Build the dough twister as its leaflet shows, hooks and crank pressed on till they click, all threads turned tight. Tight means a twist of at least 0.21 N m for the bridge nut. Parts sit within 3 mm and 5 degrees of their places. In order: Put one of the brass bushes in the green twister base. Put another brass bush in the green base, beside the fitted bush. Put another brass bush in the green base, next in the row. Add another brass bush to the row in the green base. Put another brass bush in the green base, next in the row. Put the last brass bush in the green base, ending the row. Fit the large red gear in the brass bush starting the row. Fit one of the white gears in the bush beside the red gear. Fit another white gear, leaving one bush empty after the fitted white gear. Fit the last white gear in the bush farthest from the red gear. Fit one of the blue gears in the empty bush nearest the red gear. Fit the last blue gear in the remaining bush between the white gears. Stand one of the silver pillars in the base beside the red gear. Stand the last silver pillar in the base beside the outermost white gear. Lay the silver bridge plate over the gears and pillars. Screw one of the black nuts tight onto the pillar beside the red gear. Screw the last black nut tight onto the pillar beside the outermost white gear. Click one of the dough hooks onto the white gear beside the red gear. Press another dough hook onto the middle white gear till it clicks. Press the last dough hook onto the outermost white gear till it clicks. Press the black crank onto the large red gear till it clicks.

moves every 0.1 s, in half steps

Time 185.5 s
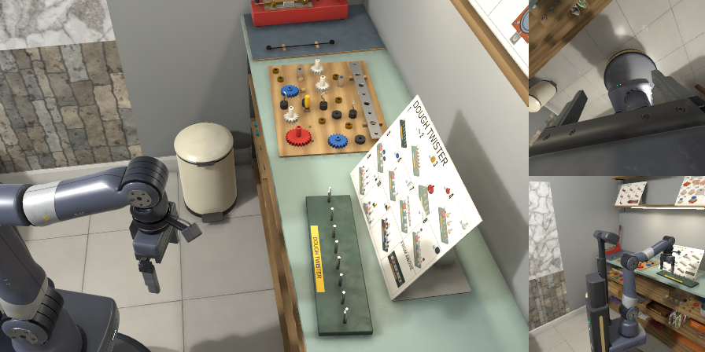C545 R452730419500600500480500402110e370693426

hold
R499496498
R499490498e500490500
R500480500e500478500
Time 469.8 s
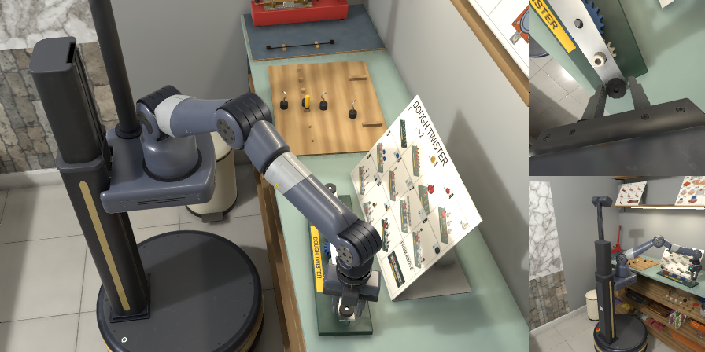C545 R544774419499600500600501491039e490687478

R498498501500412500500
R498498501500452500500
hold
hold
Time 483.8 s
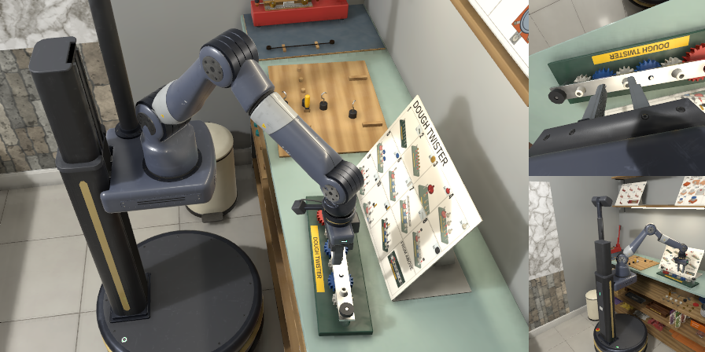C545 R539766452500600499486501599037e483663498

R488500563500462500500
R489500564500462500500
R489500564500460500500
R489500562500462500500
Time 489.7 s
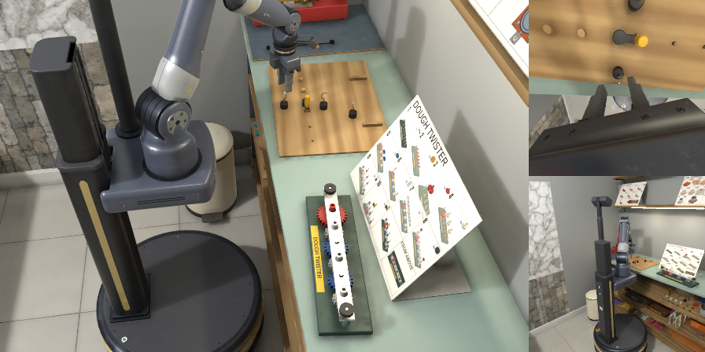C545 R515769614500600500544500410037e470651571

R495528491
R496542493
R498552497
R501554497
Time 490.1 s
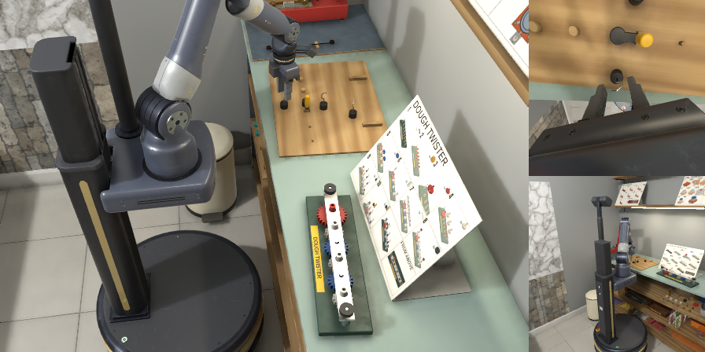C545 R514777613500600500544500410037e474655574

R501552497
R499540498
R499528498
R499514498
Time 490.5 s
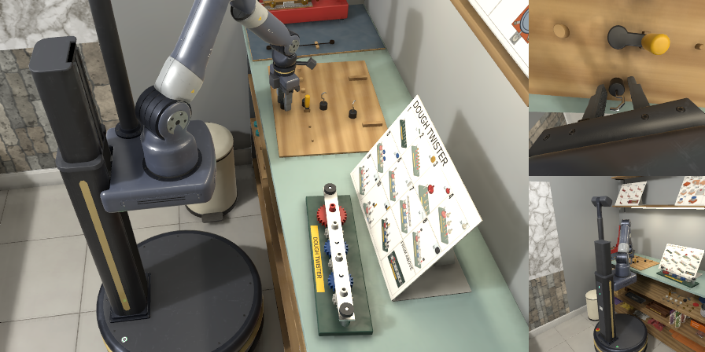C545 R514787613500600500544500410037e478659578

hold
hold
R499498498502500499463
hold
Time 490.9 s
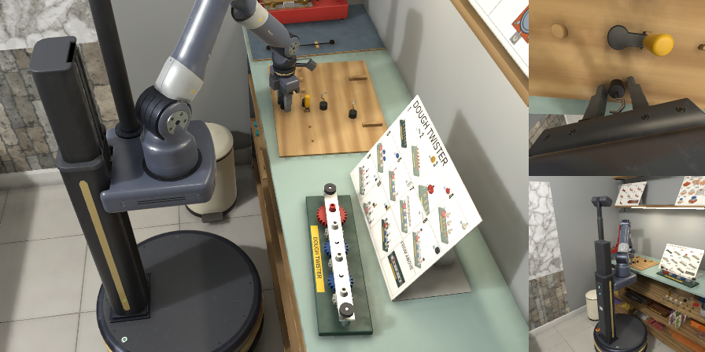C545 R514787613500600500544500410031e478659579

hold
hold
hold
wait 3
R499474498
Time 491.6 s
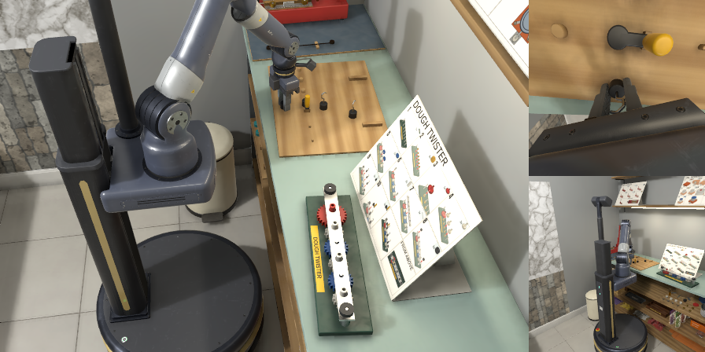C545 R514787613500600500544500410024e478659578

R500448496
R502424480
R506418462498504501500
R512436433498506501500
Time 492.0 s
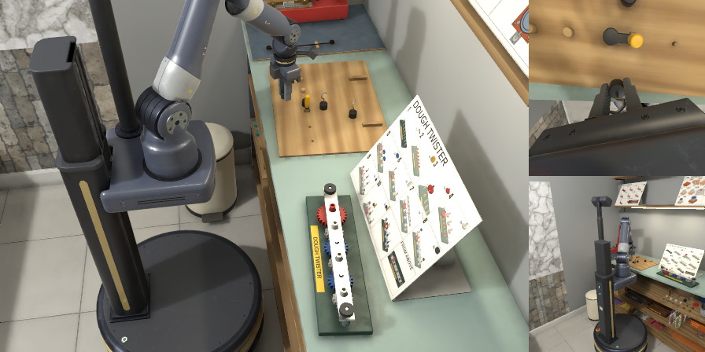C545 R515773610500600500543500410024e472652570

R519464408500508500500
R522484395500510500500
R523492392500512500500
R521496393498512501500
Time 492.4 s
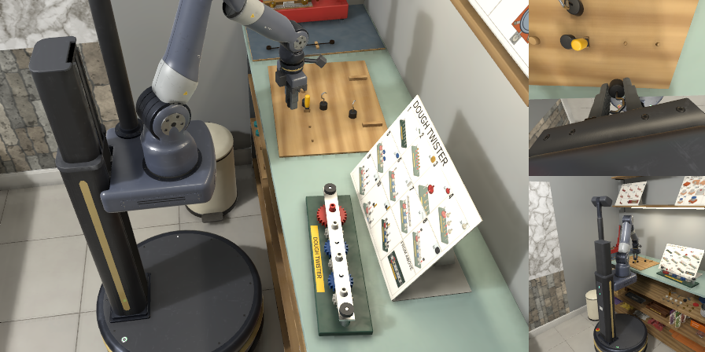C545 R520768588500600501536501407024e470647558

R521496393498510501500
R523498392499510498500
R523498392499510498500
R521496393497510499500
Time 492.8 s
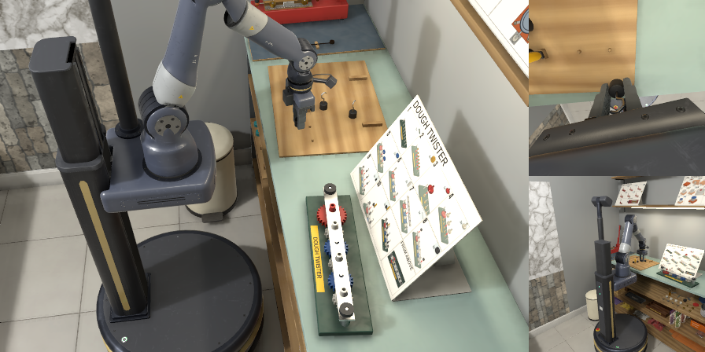C545 R524767568500600501530501405024e470645548

R521496393498510501500
R523496392498510501500
R523496392497510499500
R523498392497510499500
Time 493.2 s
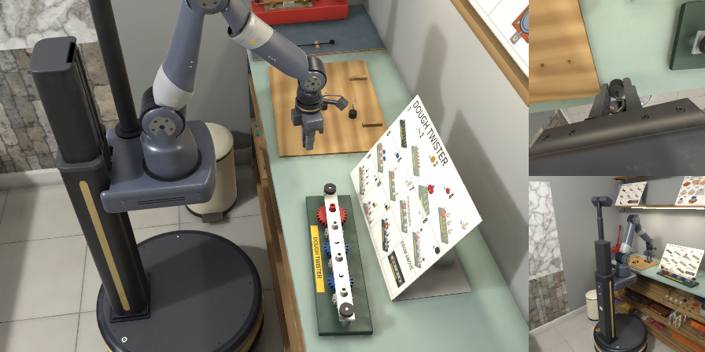C545 R529766542499600501521501402024e472645539

R524498394500510500500
R523496392500512500500
R523496392497510499500
R522496395497510499500
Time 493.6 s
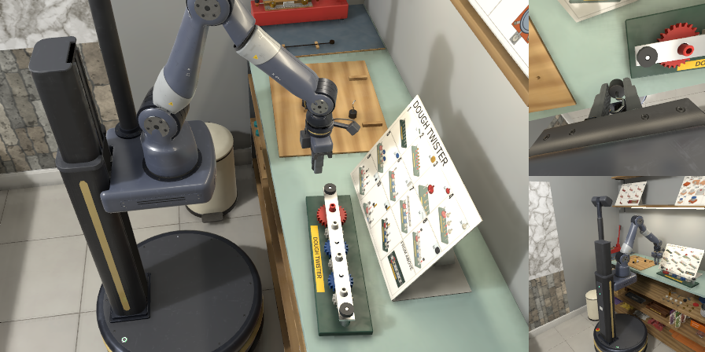C545 R534766519500600501514501401024e475647530

R524496394498510501500
R523496392498510501500
R524498394499510498500
R522502395499512498500
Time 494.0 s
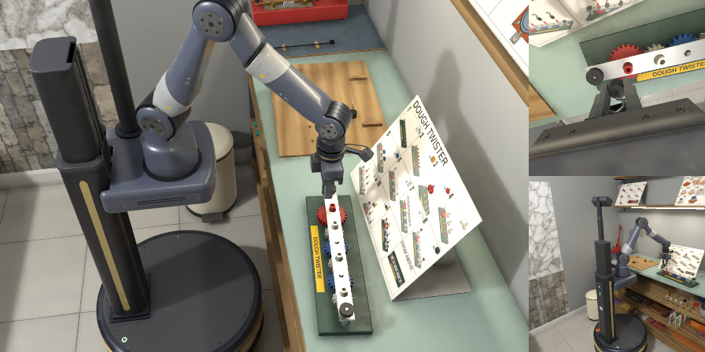C545 R540765496500600501506501400024e480651520

R519506401498510501500
R516512424498508501500
R510516453
R504512479499502498500
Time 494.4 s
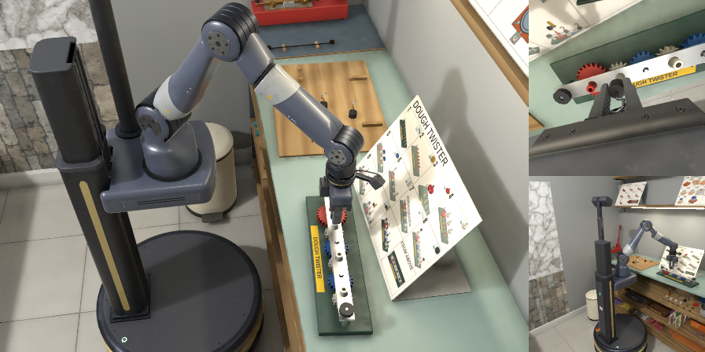C545 R543768479499600501500501400024e484657511

hold
hold
R498498501
hold
hold
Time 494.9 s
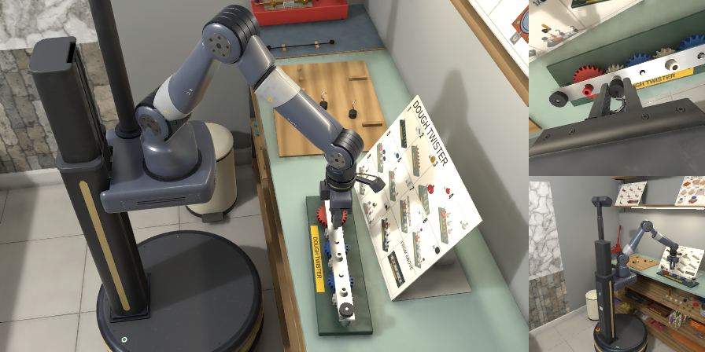C545 R543768479500600501500501400024e485657511

R499500503
hold
hold
R498498501
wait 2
R497502499500500493500
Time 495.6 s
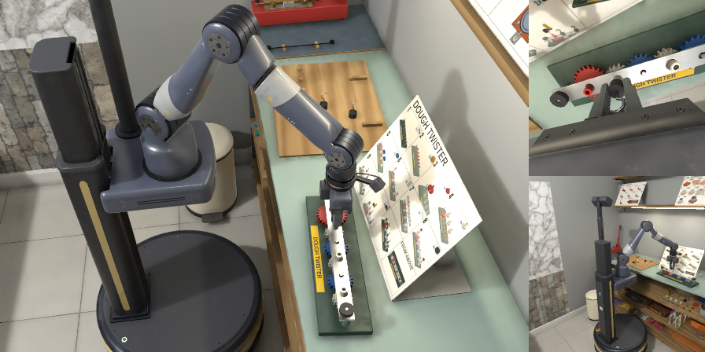C545 R543768479500600501500501400024e485657511

R494508501501498481500
R491510501499498475500
R493508500500500472500
R497506499500500477500
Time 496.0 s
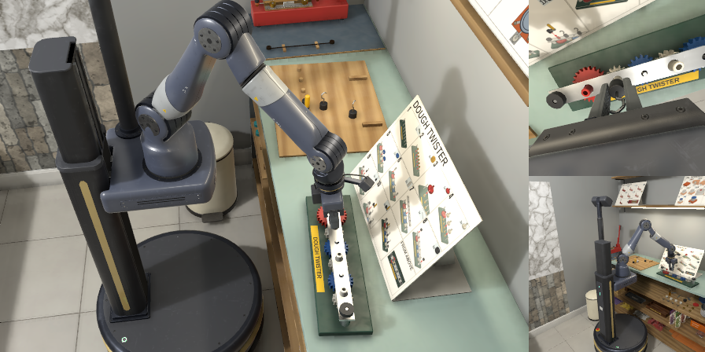C545 R542770479516599501500501400024e480654511

hold
hold
R501502502
R504502502
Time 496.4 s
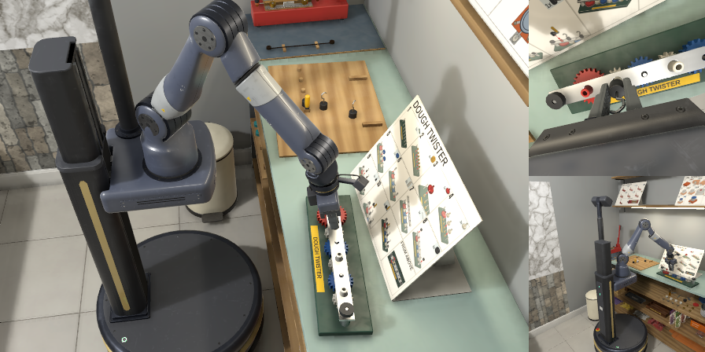C545 R542770479521598501500501400024e478653511

R505502501
R504502500500500507500
R503502501500500516500
R503502501501500525500
